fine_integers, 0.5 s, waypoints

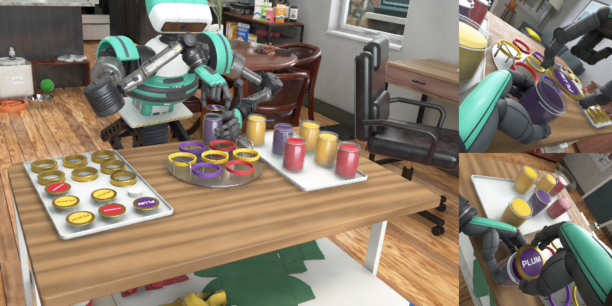R 411 -15 129, 2 0 -100, 90 43 2, 61, tips 15 8 125, 23 84 126, 6 83 125, -10 41 64, -21 39 58. L 410 -17 54, -16 -96 -24, -99 17 -1, 59, tips 15 -11 124, 21 -84 125, 4 -85 125, -13 -85 122, -28 -81 109. Base. Camera 1612 -965 580, -71 60 -37, 63 77 6
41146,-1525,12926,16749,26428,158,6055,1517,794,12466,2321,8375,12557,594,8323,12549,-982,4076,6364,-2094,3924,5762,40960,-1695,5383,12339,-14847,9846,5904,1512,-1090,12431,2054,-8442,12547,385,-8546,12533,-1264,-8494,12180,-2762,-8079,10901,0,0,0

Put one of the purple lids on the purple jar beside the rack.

41149,-1865,10458,16747,26430,160,5804,1505,958,12470,2314,8295,12557,599,8186,12534,-991,4099,6351,-2060,3921,5757,40990,-1646,5369,12342,-14836,9843,4409,1657,-5195,11333,2061,-6144,12245,401,-7140,12324,-1247,-7940,12172,-2757,-8109,10902,5,0,-1
